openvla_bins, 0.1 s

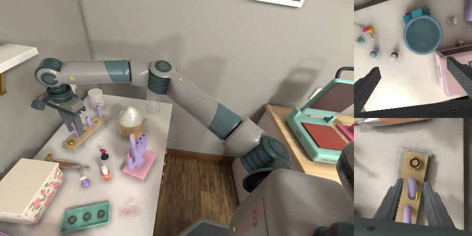R -418 50 666, -14 73 67, -93 -34 17, 38. L -377 361 22, -12 73 67, 20 -64 74, 128. Base. Camera 593, 12 -73 -67

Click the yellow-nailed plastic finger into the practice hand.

128 128 128 128 128 128 76 128 128 128 128 128 128 255 128 128 128
